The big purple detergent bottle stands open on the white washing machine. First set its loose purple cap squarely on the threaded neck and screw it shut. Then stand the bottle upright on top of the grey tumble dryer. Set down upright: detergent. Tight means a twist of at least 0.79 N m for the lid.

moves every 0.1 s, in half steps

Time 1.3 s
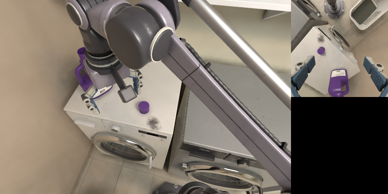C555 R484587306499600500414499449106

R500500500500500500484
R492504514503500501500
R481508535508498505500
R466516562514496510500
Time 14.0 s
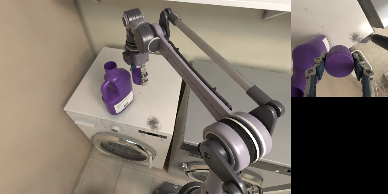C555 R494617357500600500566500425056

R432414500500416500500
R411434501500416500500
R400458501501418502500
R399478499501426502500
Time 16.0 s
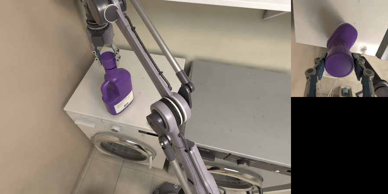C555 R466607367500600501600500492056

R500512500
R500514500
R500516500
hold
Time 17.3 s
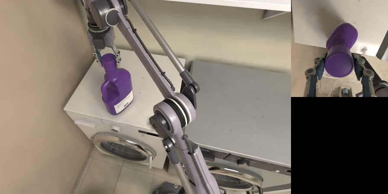C555 R466609366500600501600501492056

R500508500
hold
hold
hold
R500506500
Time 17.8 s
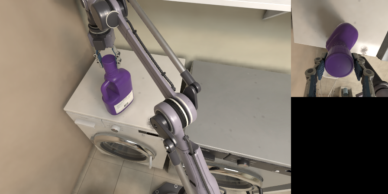C555 R466610366500600501600500492056

R500518500497500499500
R500524500
R500526500
R500524500
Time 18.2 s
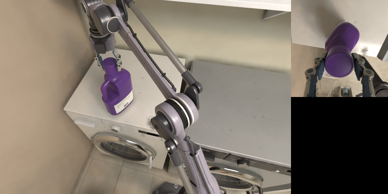C555 R466614366500600500600500492056

R500518500
R500512500500518500500
R500508500500550500500
R500510500499574498500
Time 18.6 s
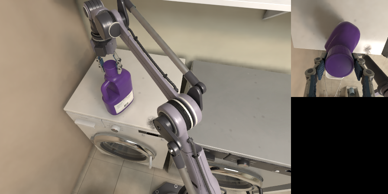C555 R466617366499600500597501476056

R502508499499582498500
R502508499499584498500
R502508499499584498500
R500508500499582498500
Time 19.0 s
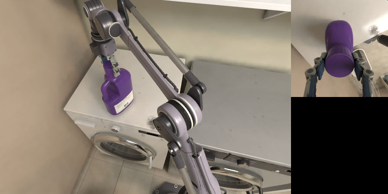C555 R466617366499600500566500425056

R500508500499582498500
R502508499499582498500
R502508499500582500500
R502508499500582500500
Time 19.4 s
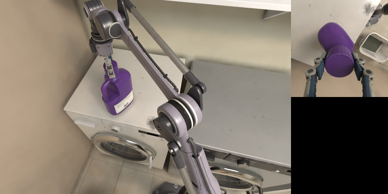C555 R466617366499600500513500401056

R500508500499584498500
R500508500499584498500
R502508499500582500500
R501508497502582499500
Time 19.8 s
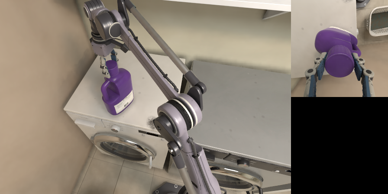C555 R466617367499600500454499411056

R500508500501584497500
R500508500499584498500
R499508498502582499500
R499508498502582499500
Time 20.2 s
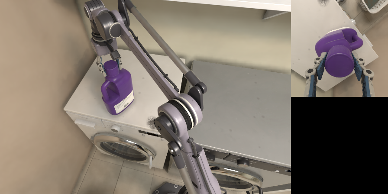C555 R466617367499600500412499453056

R499508498502582499500
R497508499501582497500
R497508499501582497500
R497508499501582497500
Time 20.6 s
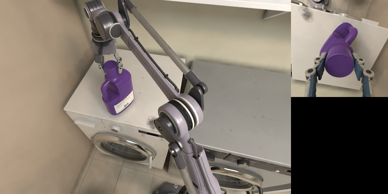C555 R466617367499600501401499511056

R497508499499584498500
R497508499499584498500
R497508499499582498500
R497508499499582498500
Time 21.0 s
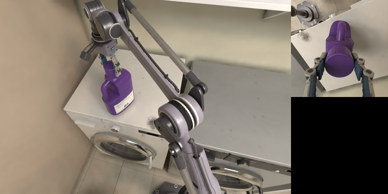C555 R466617367499600501425499566056

R497508499499582498500
R497508499500582500500
R497508499502582499500
R497508499499582498500
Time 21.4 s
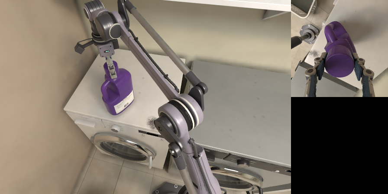C555 R466617366500600500475500597056

R498508501500584500500
R501510502502576499500
R499510503500546500500
hold
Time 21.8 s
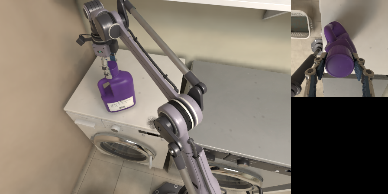C555 R466617366500600500524500597056

hold
R499508503
R499498503
R503486501
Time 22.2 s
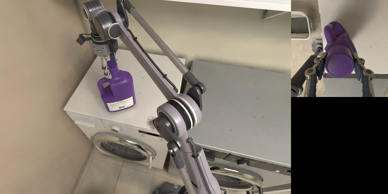C555 R466617366500600500525500597056

R516472498502496499500
R535460496502486499500
R560468495499476498500
R578472492499470498500
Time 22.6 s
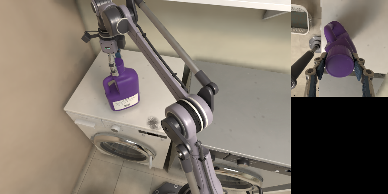C555 R475613366500600500513500599056

R591478492499466498500
R595484492499464498500
R597490491498464501500
R597488491500464500500
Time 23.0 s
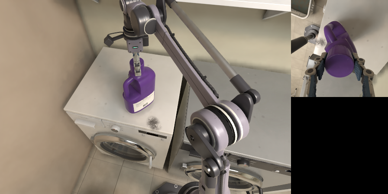C555 R496612365500600500486500599056

R595488490499464498500
R595490492499464498500
R595490492499462498500
R595490492498462501500
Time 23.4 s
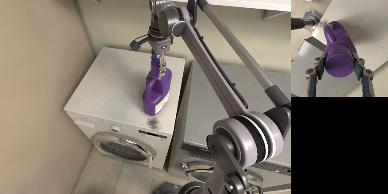C555 R516612364500600501459499591056

R595488492498464501500
R593488491499464498500
R583490493499468498500
R571490495500472500500
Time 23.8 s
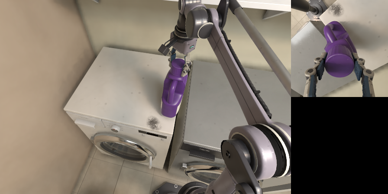C555 R536612362500600500438500578056

R552490496500480500500
R535490497500486500500
R517490500
R506488500
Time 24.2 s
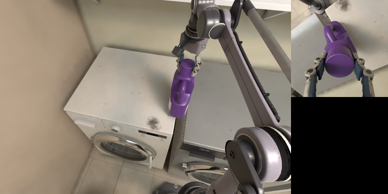C555 R542612362500600501431500572056

hold
hold
hold
R509496496496498495500
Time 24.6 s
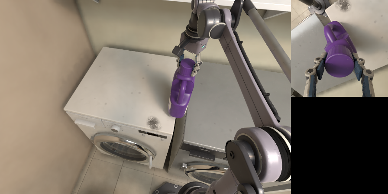C555 R542612362500600501431500572056

R519504493494496489500
R517506494494498483500
R500506500495500481500
R475514507494500479500
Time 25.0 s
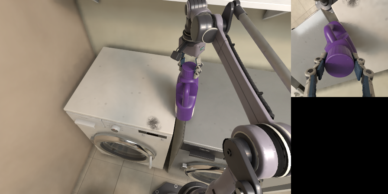C555 R544616361512599497431510571056

R456520512493500477500
R442522517492500473500
R437532519491500469500
R436544522492498467500
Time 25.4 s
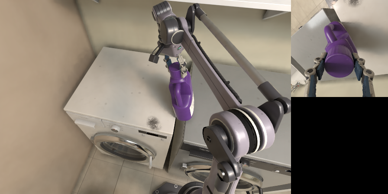C555 R531618364532594491435529570057

R440552522493498469500
R451560523493498475500
R454540513493500481500
R467526508498502490500
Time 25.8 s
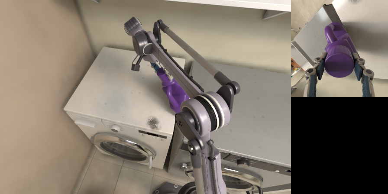C555 R521628367552584486443546569056

R484518504503506497500
R494512500509512501500
R498510501514520503500
R500508500516522503500
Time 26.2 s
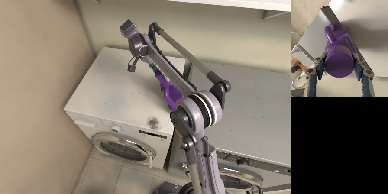C555 R520629367553583485453544576056

R500506500518520502500
R500506500518520502500
R501506502516520503500
R501506502
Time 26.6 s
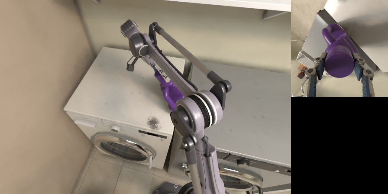C555 R520629367552584485463539584056

R501506502510506503500
hold
hold
R497512503507508497500
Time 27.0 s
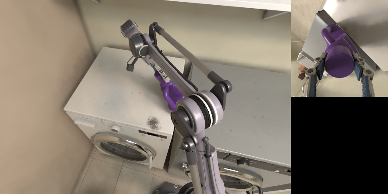C555 R520629367552584485463538585056

R493518505511512494500
R497516503513518495500
R503512503516520496500
R505508502515516499500
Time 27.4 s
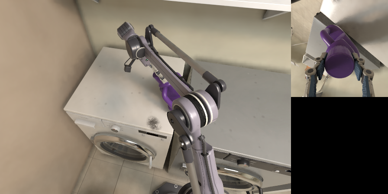C555 R518630367555582485473534590056

hold
hold
R507510502507508502500
R507510502509512501500
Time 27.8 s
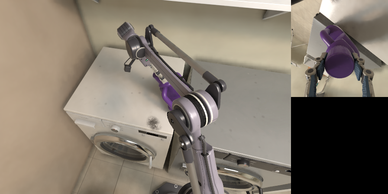C555 R518630367555582485475533591056

R507510502513516500500
R508510504515516499500
hold
R508510504507508502500
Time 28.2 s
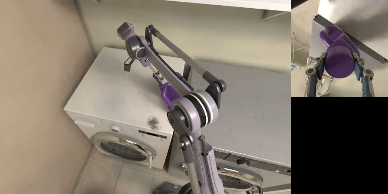C555 R518630367555582485481530593056

hold
hold
R513494501505498507500
R523478500502492516500
R542466493502486527500
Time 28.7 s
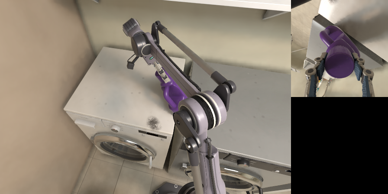C555 R522628367548587486475529592056

R558458485502484533500
R571456478507488536500
R578462475511496534500
R581464476511500534500
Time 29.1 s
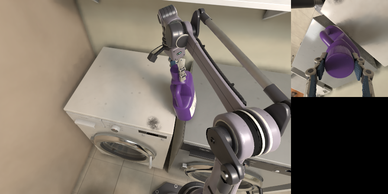C555 R537620363521597494462514591056

R579466477510500533500
R569464479507500525500
R559462482504500518500
R558462485502502510500
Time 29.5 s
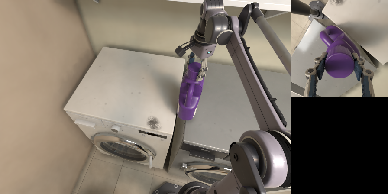C555 R552614359501600499460501592055

R560470484501502504500
R562480483500500500500
R566488482
R575490478
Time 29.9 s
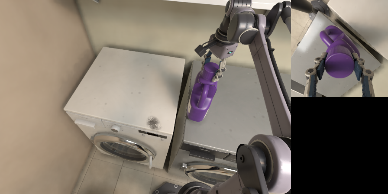C555 R566613356499600500460500592055

R583490475
R581490476
R573490479
R564492483
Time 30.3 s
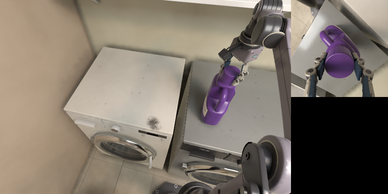C555 R581613352499600500460500592055

R555496486
R535508491
R518518496
R506518498
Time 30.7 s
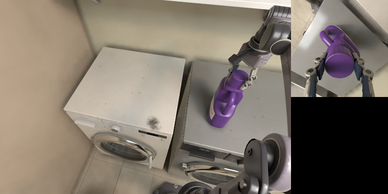C555 R590617350500600500460500592056

R501510497
R500504500
R498504501
hold
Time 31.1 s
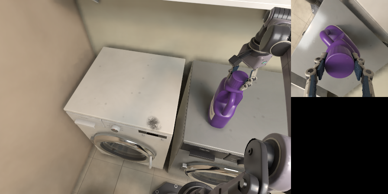C555 R590617350500600500460500592056

hold
R500490500
hold
hold
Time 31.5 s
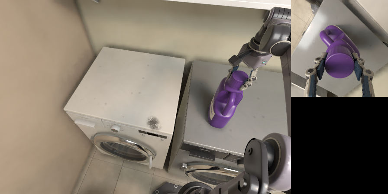C555 R590617350500600500460500592056

hold
hold
R500500500500500500534
hold
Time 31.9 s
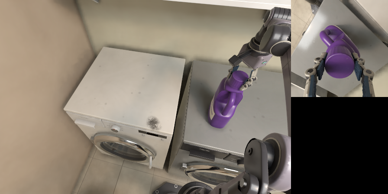C555 R590617350499600500460500592056

hold
hold
hold
hold
R500498500
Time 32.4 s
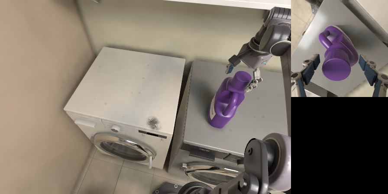C555 R590617350500600500460500592090

R500484500504500499500
R499466496507500497500
R493438486509500495500
R488420473511500494500
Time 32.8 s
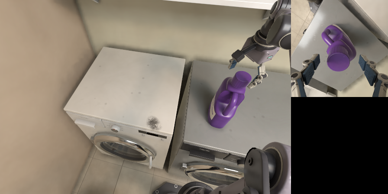C555 R589607348502600505460497592090

R481422454511500496500
R477434445511500496500
R480450452509500495500
R485466465505500496500
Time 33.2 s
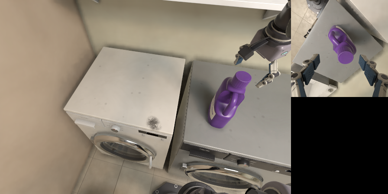C555 R585594338506599512460491591090

R491484482504500499500
hold
hold
hold
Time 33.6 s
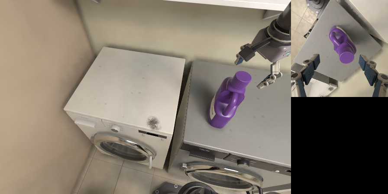C555 R584593336506599513460490591090

hold
hold
hold
hold
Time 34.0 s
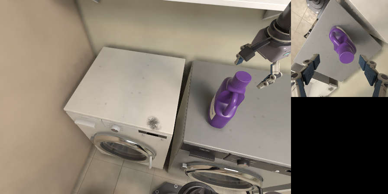C555 R584593336506599513460490591090

hold
hold
hold
hold
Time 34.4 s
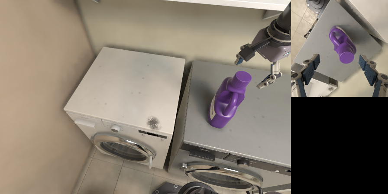C555 R584593336506599513460490591090

done
